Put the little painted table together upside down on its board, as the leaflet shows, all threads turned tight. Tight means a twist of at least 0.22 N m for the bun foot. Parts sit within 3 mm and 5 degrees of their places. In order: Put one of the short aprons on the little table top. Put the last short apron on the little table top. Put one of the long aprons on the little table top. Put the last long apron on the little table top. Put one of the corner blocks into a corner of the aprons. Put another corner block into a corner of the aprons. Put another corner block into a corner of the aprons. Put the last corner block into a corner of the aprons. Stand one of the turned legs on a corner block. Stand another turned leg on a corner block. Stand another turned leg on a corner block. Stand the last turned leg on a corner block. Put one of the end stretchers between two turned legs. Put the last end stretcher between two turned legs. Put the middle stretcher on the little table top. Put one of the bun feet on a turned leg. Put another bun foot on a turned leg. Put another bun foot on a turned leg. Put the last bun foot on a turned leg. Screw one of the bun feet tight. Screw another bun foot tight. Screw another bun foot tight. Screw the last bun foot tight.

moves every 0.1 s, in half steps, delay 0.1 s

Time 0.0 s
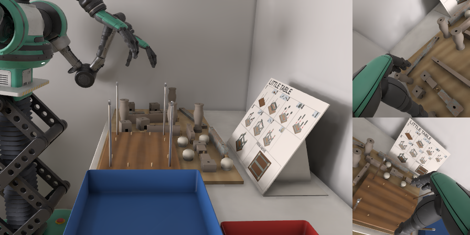C516 R453528532499600500600501497096t515488623i521606624m504606625r487607622l472604602e370471471 L463550638500600499400500503096t515512623i521394624m504394625r487393622l472396602e394569663

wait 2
Li501500500r500511501l500502501
Li502500500m501500500r500542494l502524507
Li502500500m502500500r502563467l506554496
Lm502500500r503549448l507560468
Ll505537455
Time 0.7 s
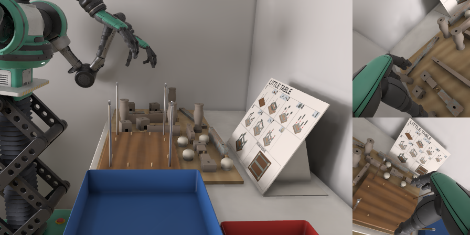C516 R453528532499600500600501497096t515488623i521606624m504606625r487607622l472604602e370471471 L463550638500600499400500503096t515512623i523395624m505394625r489451601l476439605e394569663

Ll501510466
Ll500500486
Lr500500498l500498495
Lr500500496l500499497
Ri501500500r500489501l500498501
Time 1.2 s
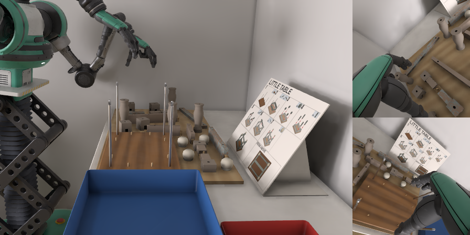C516 R453528532499600500600501497096t515488623i521606624m504606625r487607622l472604602e370471471 L463550638500600499400500503096t515512623i523394624m506394625r490460569l479461561e394569663

Ri502500500m501500500r500458494l502476507
Ri502500500m502500500r502437467l506446496
Rm502500500r503451448l507440468
Rl505463455
Rl501490466
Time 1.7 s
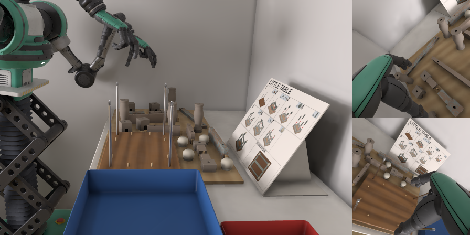C516 R453528532499600500600501497096t515488623i523605624m506606625r490540580l478541585e370471471 L463550638500600499400500503096t515512623i523394624m506394625r490460567l478461560e394569663

Rl500500486
Rr500500498l500502495
R499500498r500501496l500501497
R501498493500502500500
R501496482502506499500r500500498
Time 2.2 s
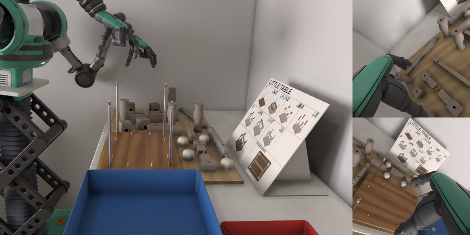C516 R453528532499600500600501497096t515488623i523606624m506606625r490540568l478539561e370471471 L463550638500600499400500503096t515512623i523394624m506394625r490460567l478461560e394569663

R502492471504510498500r500500499
R501492460505514497500e475516485
R502492451505518497500e470518483
R499494445507520497500e468528479
R496496443510522498500e468540478
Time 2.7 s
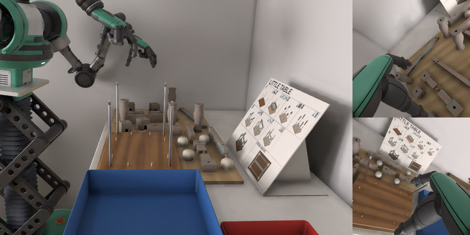C516 R454526522501600504599500485096t515488623i523606624m506606625r490540566l478539560e365475467 L463550638500600499400500503096t515512623i523394624m506394625r490460567l478461560e394569663

R495498441510522498500e468546478
R495506445513522499500e472554478
R494510454516520501500e478562477
R495516465517518503500e485568478
R496522478519514502500e495572485
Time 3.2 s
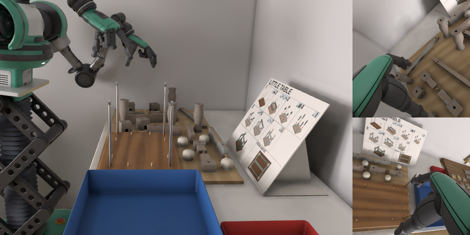C516 R452527509504598517594502467096t515488623i523606624m506606625r490540566l478539560e358489461 L463550638500600499400500503096t515512623i523394624m506394625r490460567l478461560e394569663

R500526496519510502500e508576490
R503528516517506503500e525574493
R506528532516502506500e540574501
R509524549514496507500e549572506
R513516567511490504500e564562515
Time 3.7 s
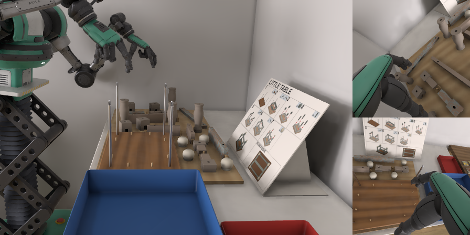C516 R453534513502595533592511462096t515488623i523606624m506606625r490540566l478539560e361509458 L463550638500600499400500503096t515512623i523394624m506394625r490460567l478461560e394569663

R513512580506488504500e576550522
R511504590502484504500e581536527
R508498593496482502500e582520530
R503494593493480499500e579506534
R500492590488480499500e579496538
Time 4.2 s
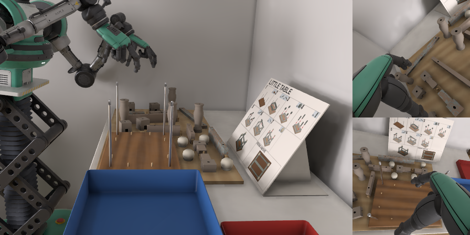C516 R456536535494594534596515476096t515488623i523606624m506606625r490540566l478539560e381521464 L463550638500600500400500503096t515512623i523394624m506394625r490460567l478461560e394568663

R496488586485482496500e577484542
R494488578482482495500e567476540
R492490570481484493500e561470542
R490488560481486493500e550464536
R490490549481488493500e543466535
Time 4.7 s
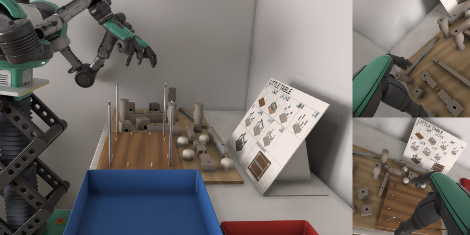C516 R455534556494598517599508490096t515488623i523606624m506606625r490540566l478539560e400517475 L463550638500600500400500503096t515512623i523394624m506394625r490460567l478461560e394568663

R492490539481490493500e535466532
R493494532483492492500e529472529
R494494525488494492500e520478519
R494498516491496495500e514484516
R497498508495498498500e507486510
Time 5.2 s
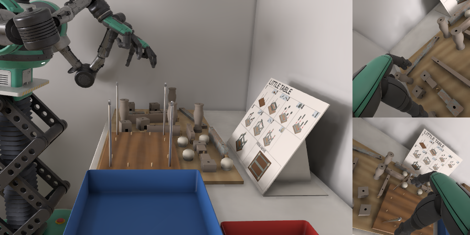C516 R453532564499600502600501497096t515488623i523606624m506606625r490540566l478539560e409508483 L463550638500600500400500503096t515512623i523394624m506394625r490460567l478461560e394569663

Re503492505
R500498500
R500500500500500500500
R500498500
Rt500501500i500497501m500499500 L500498500t500499500i500503501m500501500
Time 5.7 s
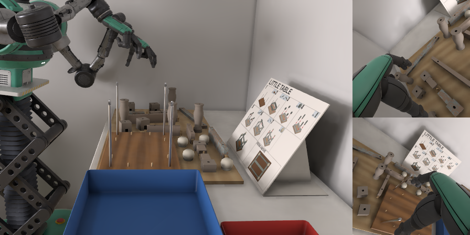C516 R453532565500600500600500498096t515488623i523606624m506606625r490540566l478539560e410507484 L463550638500600500400500503096t515512623i523394624m506394625r490460567l478461560e394568663

R509492485t500506501i500490501m500493500 L512490503t500494501i500510501m500507500
R518482467t500512501i500486501m500488500 L533480509t500488501i500514501m500512500
R519482469t500514501i501488500m500488500 L555470514t500486501i501512500m500512500
Rt500511500i501489500m500488500 L573460519t500488500i501511500m500512500
Rt500510500i500496500m500489500 L583454523t500490500i500504500m500511500
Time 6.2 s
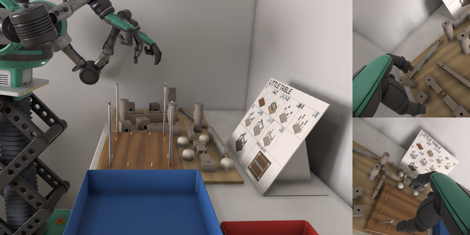C516 R456529560500600500600500498075t515501624i524590626m506593625r490540566l478539560e408506481 L471545640500600500400500503075t515498625i524410626m506407625r490460567l478461560e400565663

Rt500505500i500496500m500495500 L584454525t500494500i500504500m500505500
Ri500499500m501500500 L583452523t500497500i500501500m501500500
R499498498t500508500i500495500m500498500r500500499l501500498 L583452521499500498500t500492500i500505500m500502500r500499498l501500498
Rt501500500i500501500m500499500r500500499l501500500 L584452521t500499500i499500500m500501500r500500499l501500500
Rt500499500i500501500m500498500r499500500 L585454522t500501500i500500499m500502500
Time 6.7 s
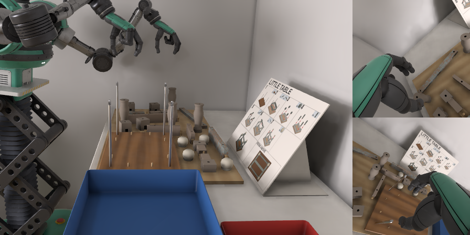C516 R456529560500600500600500498058t515511624i524583626m506586625r490540566l479539559e408506481 L494533646499600500400499503057t515488624i524417626m506415625r490460565l479461559e415549662

Rt500498500i500501500r500500501 L574460521i500499500r500500501
L556468516
R498500501 L533480509
L512490503
L503498501
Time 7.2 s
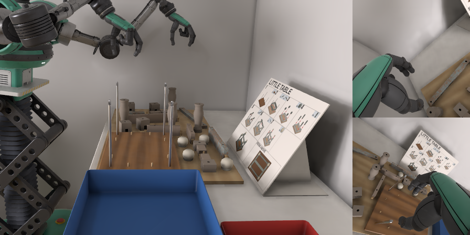C516 R456529560500600500600500498060t515509624i524585626m506585625r490540566l479539560e408506481 L509525650499600500400499503059t515490624i524416626m506415625r490460566l479461560e424533661

hold
hold
R500508500e507526506 L500510500e502510499
R502524499e517568514 L502526499e505528497
R503544501e524598520 L502544499e508546498
R504550500e525604521 L503550501499500503500e508554503
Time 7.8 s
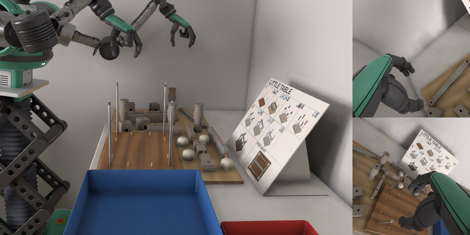C516 R456531560500600500600500498060t515509624i524584626m506585625r490540567l479539560e409513482 L509527650500600500400500503059t515490624i524416626m506415625r490460566l479461560e424535660

R502544499e524600524 L503544501e511552504
R497530499e526588528 L498528501500500500500e514544502
Re522562528 L496506500501500497500
R496498502 L496494500
hold
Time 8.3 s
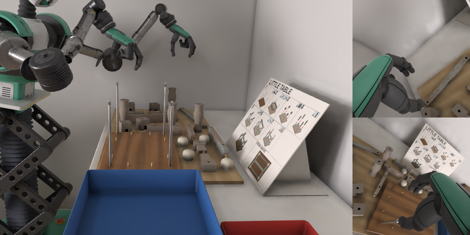C516 R456541560499600500600501498060t515509624i524584626m506585625r490540567l479539560e416537488 L509537650499600500400499503059t515490624i524416626m506416625r490460566l479461560e427548661

hold
hold
hold
Re495482489
Re490456474
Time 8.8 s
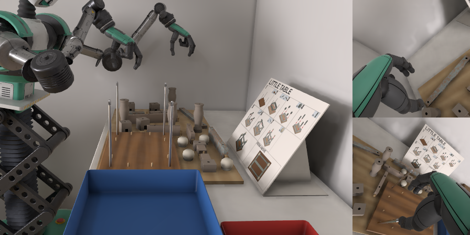C516 R456541560500600500600500498060t515509624i524584626m506585625r490540567l479539560e416537489 L509537650500600500400500503059t515490624i524416626m506416625r490460566l479461560e427547661

R497498499e485438467
Re484438470
Re481434473
R500500500e481438478 L500500500
Re478434481
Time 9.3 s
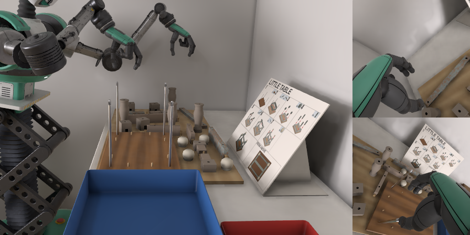C516 R456541560500600500600500498060t515509624i524584626m507585625r490540567l479539560e412523482 L509537650500600500400500503059t515490624i524416626m506415625r490460566l479461560e427547661

Re478436486
Re481444491
Re479444492 Le500502500
Re477440497
R498498501e474440496
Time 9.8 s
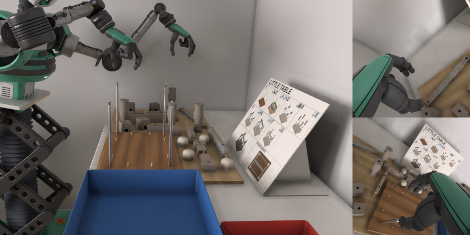C516 R456541560500600500600500497060t515509624i524584626m507585625r490540567l479539560e407507478 L509537650500600500400500503059t515490624i524416626m506416625r490460566l479461560e426547661

Re480456500
hold
hold
hold
hold
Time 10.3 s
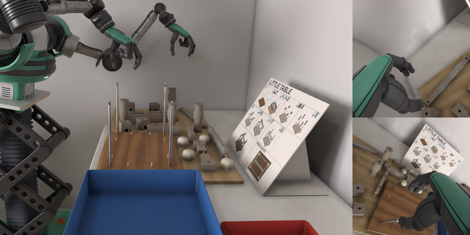C516 R456541560500600500600500497060t515509624i524584626m507585625r490540567l479539560e403498478 L509537650500600500400500503059t515490624i524416626m506416625r490460566l479461560e427547661

R503498501
R523492507498498501500t500506500i500495500m500494500
R546488514496496500500t500511500i500489500m500488500
R575484520491494500500t500512500i500488500m500488500e536484545
R598482525487494500500t500510500i500493500m500495500e546480560
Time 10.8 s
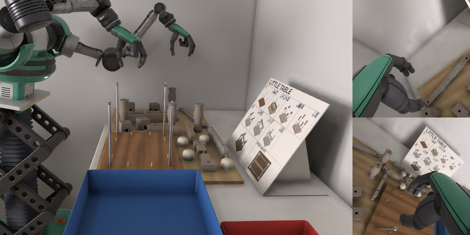C516 R462539561500600498600500499044t515517625i524577626m506576625r490540567l479539560e406497481 L509536650500600500400500503059t515490624i524416626m506416625r490460566l479461560e427547661

R605490527487494500500t500503500i500494500m500495500e549488568
R605508527487494500500t500503500e547498569
R597538524488494499500t500505499i499495499m500496499r500500499l500500499
R586560520488496497500t500501500i500499500m500499500
R571582516490496498500t499500500
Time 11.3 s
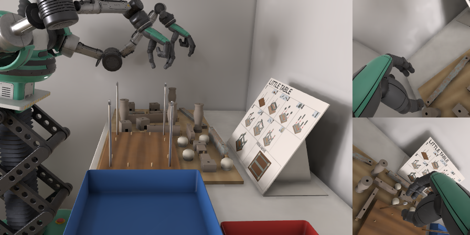C516 R489542568499599486600502505027t515526624i523568625m506569625r490540566l479539560e418495498 L509537650500600500400500503059t515490624i524416626m506416625r490460566l479461560e427547661

R560592514492496497500t500499500
R555596514494496496500e529540544
R555596514494496496500e526540547
R554598512492496497500e523544549
R552600513493496499500
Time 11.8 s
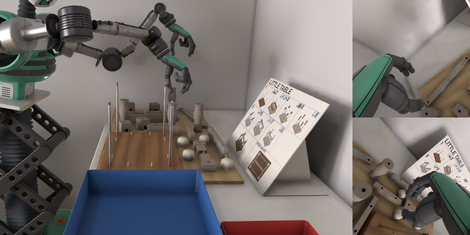C516 R505566571500598478600502508029t515525624i524569626m506569625r490540566l479539559e427506511 L509536650500600500400500503059t515490624i524416626m506416625r490460566l479461560e427547661

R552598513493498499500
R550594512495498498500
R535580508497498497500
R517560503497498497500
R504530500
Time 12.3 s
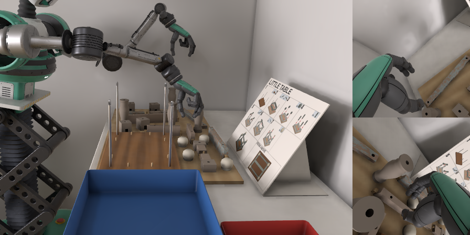C516 R517590574500596473599502510029t515525624i524569626m506569625r490540566l479539559e431521526 L509537650500600500400500503059t515490624i524416626m506416625r490460566l479461560e426547661

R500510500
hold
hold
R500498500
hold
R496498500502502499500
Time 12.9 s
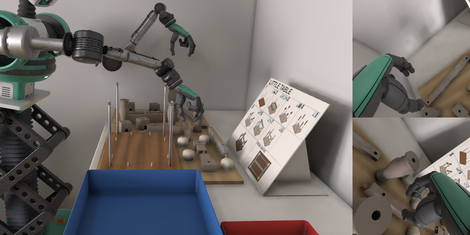C516 R517592574501596473599502511029t515525624i524569626m506569625r490540566l479539559e431523527 L509537650500600500400500503059t515490624i524416626m506415625r490460566l479461560e426547661

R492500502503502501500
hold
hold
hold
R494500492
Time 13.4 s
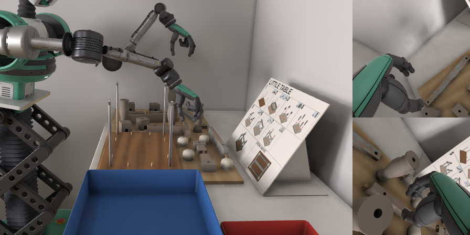C516 R516592574501596474599502510029t515525624i524569626m506569625r490540566l479539559e431523527 L509537650500600500400500503059t515490624i524416626m506415625r490460566l479461560e426547661

R489500485500502500500e499488483
R490500487
hold
hold
hold
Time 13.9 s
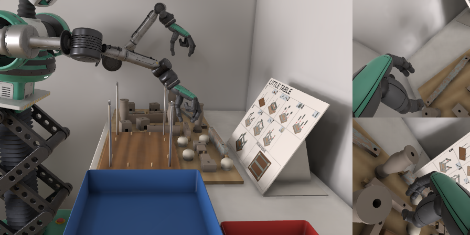C516 R514592572501596474600502509029t515525624i524569626m506569625r490540566l479539559e431521524 L509537650500600500400500503059t515490624i524416626m506415625r490460566l479461560e426547661

R500508500
R500520500
R500532500
R500538500498500501500
R500534500
R500526500
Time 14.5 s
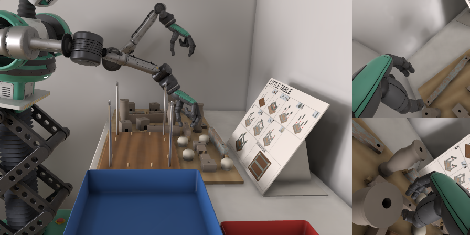C516 R515598572500596473600502509029t515525624i524569626m506569625r490540566l479539559e431525526 L509537650500600500400500503059t515490624i524416626m506415625r490460566l479461560e426547661

R499512498
hold
hold
hold
Rt500511501i498494500m497494501
R500500500
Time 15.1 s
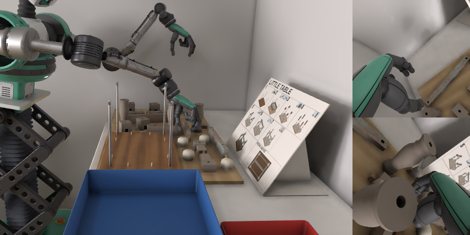C516 R515602572500596473600502509029t515525624i524569626m506569625r490540566l479539559e431527526 L509537650500600500400500503059t515490624i524416626m506416625r490460566l479461560e426547661

Rt501512500i498494500m498493500
Ri499494500m500492499
Rt501507499i499494500m501491499
Rt501511497i500494500m501491498
Rt501515496i500493499m501491497
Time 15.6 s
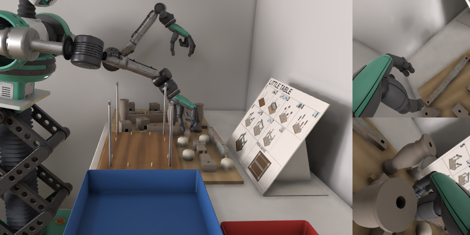C516 R515602572500596473600502509012t515534626i521562627m504561627r490540566l479539559e431527527 L509537650500600500400500503059t515490624i524416626m506416625r490460566l479461560e426547661

Rt500516495i500492498
Rt500517495
Rt499518494
hold
hold
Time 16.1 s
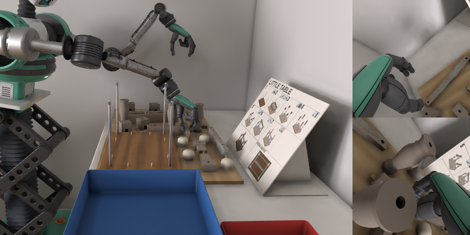C516 R515602572500596473600502509011t515535626i522561627m505561627r490540566l479539559e431527527 L509537650500600500400500503059t515490624i524416626m506415625r490460566l479461560e426547661

R500474500
R500446500
R502416499e500452485
R500398500e498442486
R498388501
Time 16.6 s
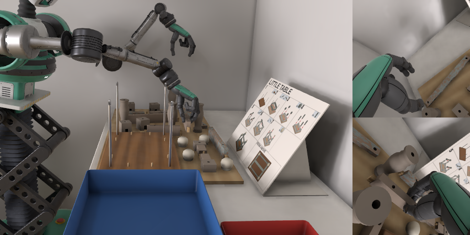C516 R515590572500596473600502509011t515535626i522561627m505561628r490540566l479539559e431522524 L509537650500600500400500503059t515490624i524416626m506416625r490460566l479461560e426547661

R498388501500500500500
R500388500
R498388496e490450493
R493392485500494500500e487446482
R489398472500486500500
